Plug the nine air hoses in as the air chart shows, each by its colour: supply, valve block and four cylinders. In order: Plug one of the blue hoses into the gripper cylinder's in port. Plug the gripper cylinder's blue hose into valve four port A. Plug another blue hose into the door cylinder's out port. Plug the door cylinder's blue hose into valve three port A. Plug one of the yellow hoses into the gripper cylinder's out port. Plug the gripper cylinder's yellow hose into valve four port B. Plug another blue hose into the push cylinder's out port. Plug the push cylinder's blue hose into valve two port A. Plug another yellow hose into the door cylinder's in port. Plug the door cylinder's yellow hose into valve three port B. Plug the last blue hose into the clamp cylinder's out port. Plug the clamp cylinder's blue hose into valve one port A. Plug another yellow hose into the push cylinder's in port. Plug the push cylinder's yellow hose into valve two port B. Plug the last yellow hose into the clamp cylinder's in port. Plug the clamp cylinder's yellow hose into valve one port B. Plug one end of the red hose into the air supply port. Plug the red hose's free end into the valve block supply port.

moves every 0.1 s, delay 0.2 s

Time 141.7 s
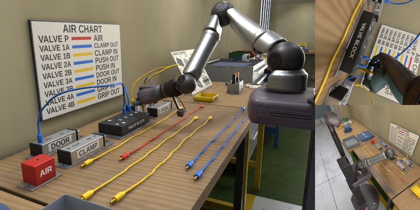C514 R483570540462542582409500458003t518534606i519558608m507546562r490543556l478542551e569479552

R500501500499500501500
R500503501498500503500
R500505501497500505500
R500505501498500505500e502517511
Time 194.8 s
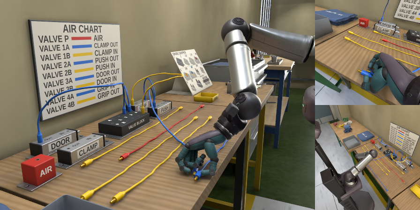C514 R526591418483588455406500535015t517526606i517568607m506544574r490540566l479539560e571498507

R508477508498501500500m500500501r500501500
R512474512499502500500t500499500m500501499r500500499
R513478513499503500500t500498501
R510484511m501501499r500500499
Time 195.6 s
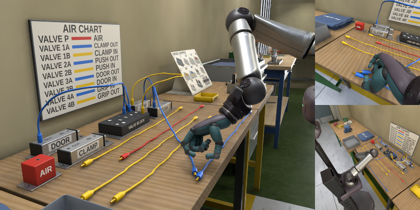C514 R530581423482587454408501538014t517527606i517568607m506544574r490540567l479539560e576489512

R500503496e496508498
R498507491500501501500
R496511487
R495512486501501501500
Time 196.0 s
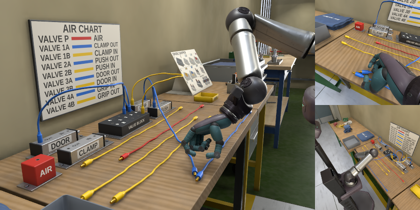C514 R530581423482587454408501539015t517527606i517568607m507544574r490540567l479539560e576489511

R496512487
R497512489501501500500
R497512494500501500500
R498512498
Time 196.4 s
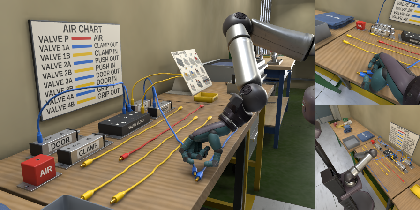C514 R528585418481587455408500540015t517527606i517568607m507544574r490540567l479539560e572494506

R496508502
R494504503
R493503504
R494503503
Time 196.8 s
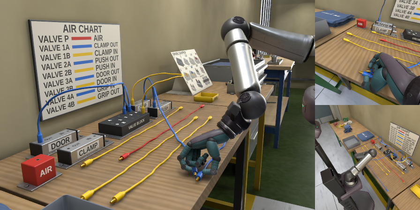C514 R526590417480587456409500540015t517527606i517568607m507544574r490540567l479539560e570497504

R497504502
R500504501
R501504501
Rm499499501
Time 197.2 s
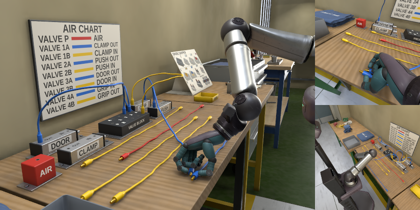C514 R524591418480587456409500540015t517526607i517568607m507544574r490540566l479539560e570498504

hold
hold
Rt499501499m500500502
R501503501
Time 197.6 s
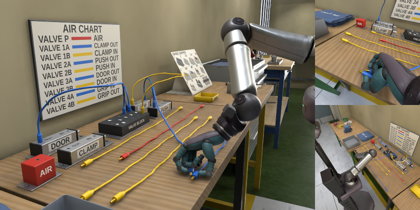C514 R524591418480588456409500540015t518525607i517568607m506543573r490540566l479539560e570498504

R500503501499501500500t499502499
R499503502m500500503
R498503502
R498503503
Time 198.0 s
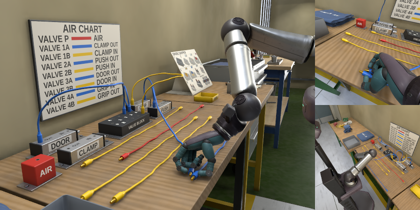C514 R523591418480588456409499541015t517525607i517568607m506543573r490540566l479539560e570498504

hold
hold
R501503501t500503499
hold
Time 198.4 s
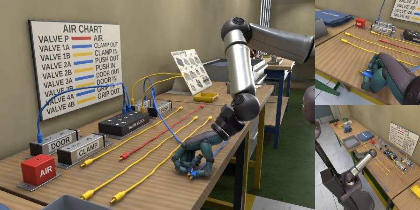C514 R522591418480588456409499541015t517525607i517568607m506543574r490540566l479539560e570498504

Rm501501502
hold
hold
Rt500504498
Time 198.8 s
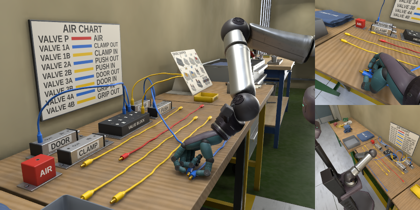C514 R522591418480588456409499541015t517525607i517568607m506543574r490540566l479539560e570498504

Rr500499500l500500499
Rt500504499
Rm499500502
hold
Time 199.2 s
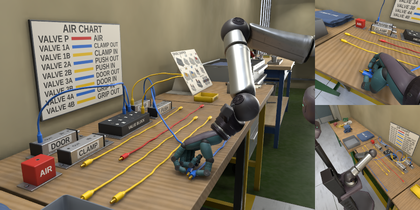C514 R522591418480588456409499541015t517526606i517568607m507544574r490540566l479539560e570498504

hold
Rr500501501l500500501
Rm500500503
Rt500502499
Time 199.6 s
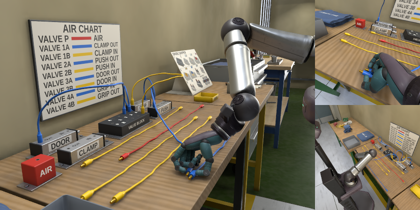C514 R522591418480588456409499541014t517527606i517568607m506544574r490539566l479539559e570498504

Rl501500500
R502496505
R503486511m500500502e507491514
R504480524499494500500
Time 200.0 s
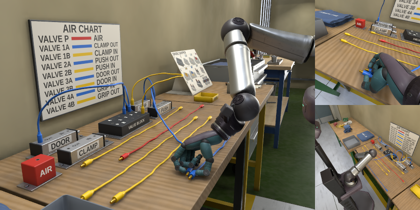C514 R522591418480588456409499541014t517527606i517568607m506543574r490540566l479539560e570498504

R505478536499486500500i500499500m500500499r500500499
R506483543499481500500t500498501
R506488542499481500500m500500498
R506492534499484500500e527485533
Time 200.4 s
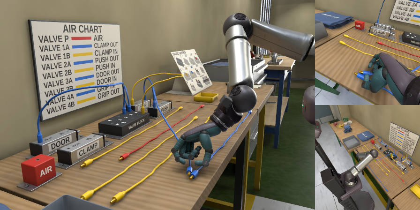C514 R523586425483587454406500535012t517529605i517568607m506543576r490540567l479539560e575493513

R504494525500488500500e520489522
R503496515500493500500e512493513
Re506497506
hold
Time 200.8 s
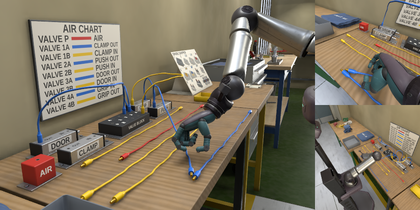C514 R525582438493587451401500514014t517527606i517567607m506543574r490540566l479539560e586485527

hold
hold
R500503497500498500500t500502500i500497500
R498508492500496500500t500504499i500497499
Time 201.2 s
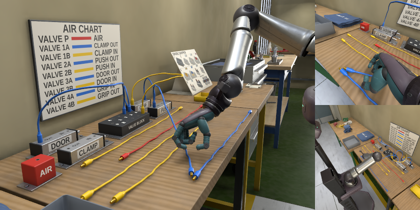C514 R525582439494587451401500513014t517527606i517567607m506543574r490540566l479539560e587485527

R496513488501495500500t500501500i500499500
R496516487501494500500t501505498i501495498m500500499r500500499l500500499
R497517490t500499500i500500501m500501500r500500501l499500500
R499516494t500503499i500496499m500500499r500500499l500500499
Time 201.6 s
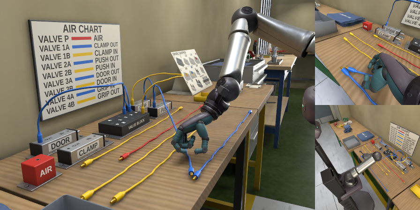C514 R524585436496587452400500508010t517529606i518565607m506543574r490540566l479539560e585487526

R500512498t500498501i500502501m500500501r500500501l500500501
R501509499
Rt500498501
hold
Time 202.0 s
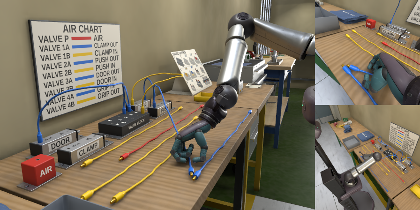C514 R523591434498588452400500506008t518530606i518564607m506543574r490540566l479539559e581492524

Rr500500499
hold
hold
hold
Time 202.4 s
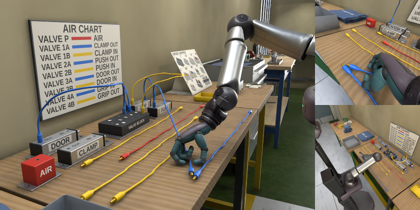C514 R523592434498588452400500506010t518529606i518565608m506543574r490540566l478539560e581494524

R501500501t500505500i500495500
hold
R501501500i500495500
R501500500i501495500
Rt500501500i501495500
Rt500502500i501495500
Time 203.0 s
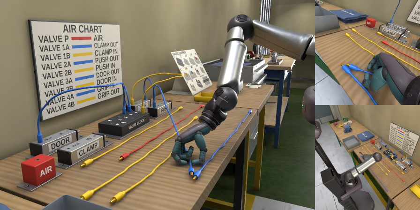C514 R523592434498588452400500506003t518534606i518560608m506543574r490540566l478539560e581494524

Rt500503500i500495500
R502498500t500503500i500495500
R502493500t500503500i501495499
R500488500t500504499i501495498
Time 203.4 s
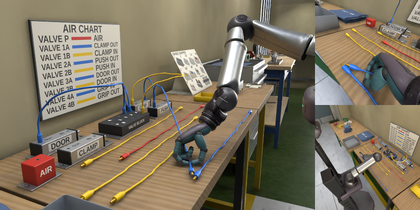C514 R523592434498588452400500506000t518536606i519555608m506543574r490540566l478539560e581494524

R494484498500499500500t500505499i500497498e502485494
R486484495500498500500t500504497i500495497l500500499
R477488493500496500500t501511494i502489493m500500497r500501498l501500497
R472493491500496500500t502517489i504484488r500500497
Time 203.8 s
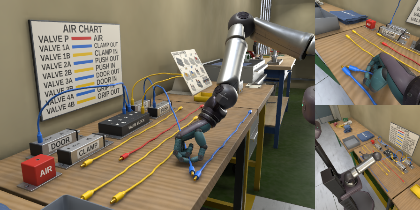C514 R523589434498588452400500505000t518536608i519553609m506543574r490540566l478539560e581491523

R470497490500495501500t502518488i504483487m500500497r500500497l501501497
R470499490499495501500m500500497r500500497l501500497
R474502492i504484488m500500497r500500497l500500498
R480506494500498500500m500500497r500500497l500500498
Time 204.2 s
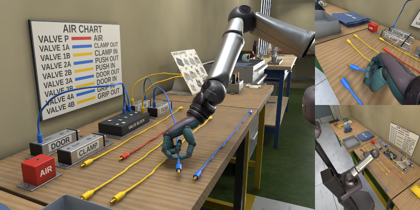C514 R514586431500588452400501501000t518537607i519552608m506543571r490540563l479539557e579486515

R489509496500499500500m500500497r500500497l500500498
R496509498m500500497l500501498
R500506500m500500497r500501498l500501498
R501502501500500501500m500500497
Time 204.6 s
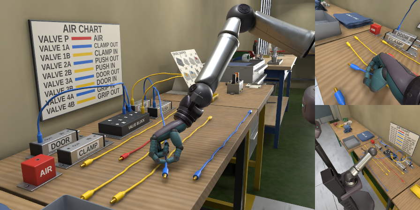C514 R506588428502587451400500497000t518537607i519552608m506543567r490540559l479540554e576486508

Rm500501498r499501498l500501499
Rl500501499
Rm500501499r500501499
R502497500t502517489
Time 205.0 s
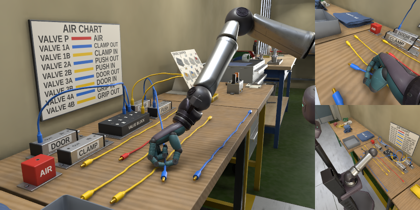C514 R505590428502587451400500497000t518537607i519552608m507544564r490541557l478541552e575489509

R502489499t501511493i502491493m500500502r500500501l500500501
R501480497500501500500t500499499i500505498m500500504r500499504l501498505
R502475492500505500500t499490500i498514500m500498508r500499508
R503476488500509500500t499488501i497515500m500499509r500499505l501498506
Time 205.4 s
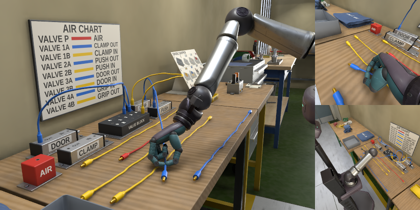C514 R505589428502587451400500497000t518537607i519552608m507545563r490542557l478541551e575488508

R503481488500510500500t499490501
R502487490500508500500t500496500i500504500r500500502e501492490
R502492494l500500501e500497494
R502496497500502500500i500499500r500500502e500499497
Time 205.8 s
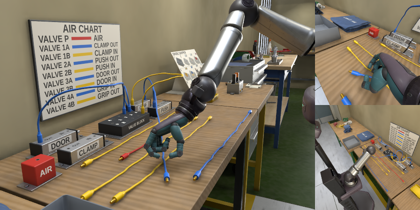C514 R506581425497587451400500505014t517527607i517567608m507543573r490540563l479539558e577481504

Rt500501500e500500499
hold
hold
R501504495500498500500
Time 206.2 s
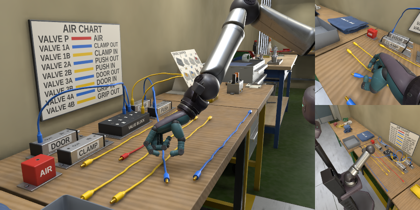C514 R506579423496587451400500509014t517526607i517567608m507543574r490540565l479539559e577480502

R501510489500496500500
R502517483501493500500
R503520480501492500500
R503521483500494500500
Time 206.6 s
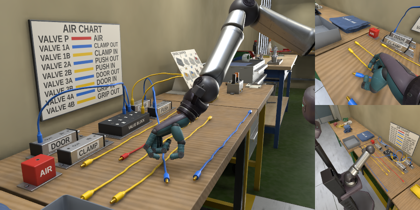C514 R506582420497587451400500506014t517527607i517567608m507543574r490540566l479539559e576481502

R502520489500496500500
R502517495
R501512498
R501507500
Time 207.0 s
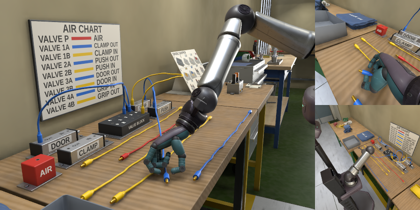C514 R506589415501588452400501499014t517527607i517567608m507543574r490540566l479539559e572487498

hold
hold
Rr500500501
hold
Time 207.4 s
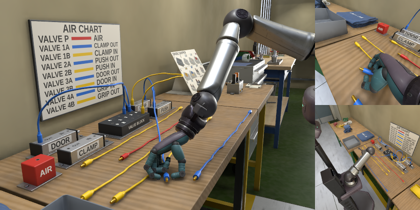C514 R506592415501588452400501499014t517527607i517567608m507543574r490540566l479539559e571491499

Rt500504500i500495500
hold
Rt500504500i501495500
Ri501495500
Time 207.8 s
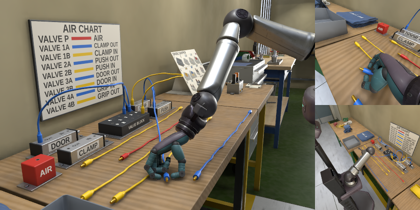C514 R506592415501588452400501499011t517528607i517565608m507543574r490540566l479539559e571491499

Rt500502500i501495500
Rt500502500i500495500
Ri499500500
Rt500505497i501494497m500500499r500500499
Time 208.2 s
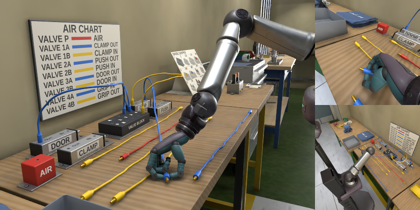C514 R506592415501588452400501499005t518531607i519559608m507543574r490540566l479539559e571491499

Rt501512494i502488493m500500497r500500497l500501498
Rt502517491i504483490l501500497
Rt501512494i502487493m500500497r500500497l501501497
Rt501508497i502492496m500500497r500500497l501501498
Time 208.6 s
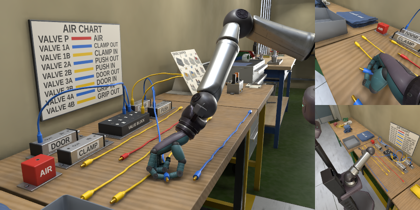C514 R506592415501588452400501499002t518533606i518557607m507543572r490540564l479539558e571491499

Rt501507497m500500497r500500497l500500498
Ri496493497m500500497r500500497l500500498
R502497500i499491496m500500497r500500497l500500498
R501487501e503492501
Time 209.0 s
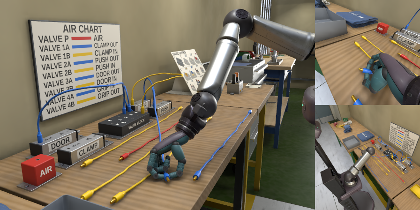C514 R506592415501588452400501499002t518533606i520557608m507544568r490540561l479540555e571491499

R500475504500500501500t501508496m500500497r500501498l500501498e508478497
R496466516504499502500e516457485
R492464528509498502500e523444469
R489471532511498502500m500501499r499501498l500501499e523448462
